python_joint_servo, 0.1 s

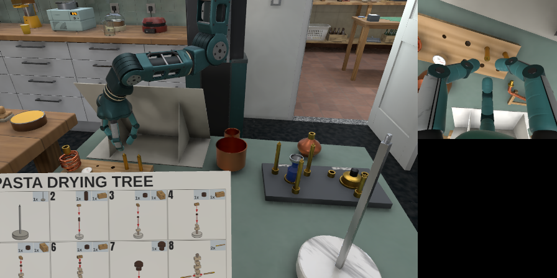R joints 51 -2 96 -35 -75 -116, 237 -287 121, 0 1 -100, 36 93 1, 28, tips 0 -22 152, 20 11 153, -19 11 152. Torso joints 836. Base. Camera 935 -8 550, -86 -2 -51, -2 100 -1
arm.servo_j([0.887, -0.035, 1.680, -0.610, -1.308, -2.032])
arm.gripper.move(0.028)
arm.move_thumb(0.000, -0.022, 0.152)
arm.move_index(0.020, 0.011, 0.153)
arm.move_middle(-0.019, 0.011, 0.152)
torso.move(0.836)
base.move(0.000, 0.000, 0.000)

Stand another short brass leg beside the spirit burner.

arm.servo_j([0.886, -0.029, 1.634, -0.623, -1.281, -1.992])
